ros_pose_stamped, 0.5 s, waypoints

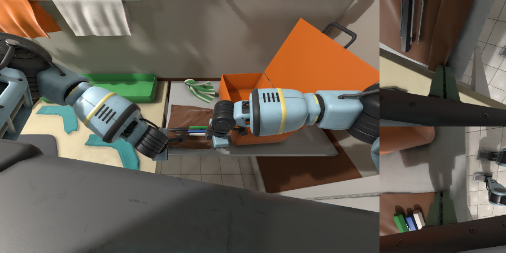R 431 -56 794, 1 -1 -100, -97 -25 -1, 4. L 385 152 799, 35 6 -93, -92 -17 -36, 2. Base. Head 9 57. Camera 178 11 1308, 53 9 -84, 16 -99 0
right_pose: {position: {x: 0.4309, y: -0.0558, z: 0.7937}, orientation: {x: -0.792, y: 0.611, z: -0.006, w: 0.001}}
right_gripper: {position: 0.0035}
left_pose: {position: {x: 0.3852, y: 0.1524, z: 0.7985}, orientation: {x: -0.755, y: 0.630, z: -0.116, w: 0.139}}
left_gripper: {position: 0.0018}
base: {forward: 0.0000, left: 0.0000, turn_left: 0.000}
head: {pan: 0.162, tilt: 0.999}

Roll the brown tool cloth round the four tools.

right_pose: {position: {x: 0.4322, y: -0.0567, z: 0.7989}, orientation: {x: -0.792, y: 0.611, z: -0.007, w: -0.002}}
right_gripper: {position: 0.0000}
left_pose: {position: {x: 0.3886, y: 0.1531, z: 0.8079}, orientation: {x: -0.757, y: 0.633, z: -0.103, w: 0.124}}
left_gripper: {position: 0.0000}
base: {forward: 0.0004, left: -0.0001, turn_left: 0.000}
head: {pan: 0.148, tilt: 0.999}
